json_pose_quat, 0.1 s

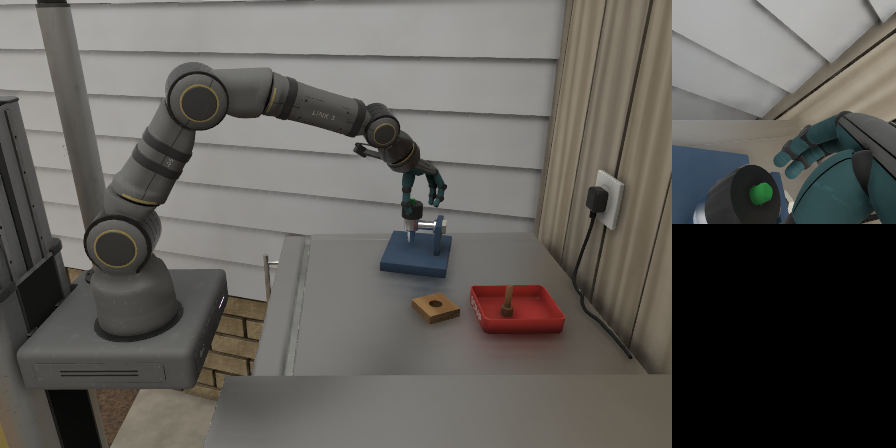R 581 206 118, 8 4 -100, 83 55 9, 53, tips 11 3 103, 18 68 105, 3 68 105. Base. Camera 423 -787 501, -2 92 -39, 100 1 -1
{"arm": {"position": [0.581, 0.206, 0.118], "rotation": [0.028, 0.475, 0.879, 0.035], "gripper": 0.053, "thumb": [0.011, 0.003, 0.103], "index": [0.018, 0.068, 0.105], "middle": [0.003, 0.068, 0.105]}, "base": [0.000, 0.000, 0.000]}

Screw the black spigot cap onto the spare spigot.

{"arm": {"position": [0.568, 0.206, 0.115], "rotation": [0.013, 0.464, 0.886, 0.018], "gripper": 0.049, "thumb": [0.017, 0.007, 0.103], "index": [0.018, 0.067, 0.106], "middle": [0.003, 0.067, 0.105]}}
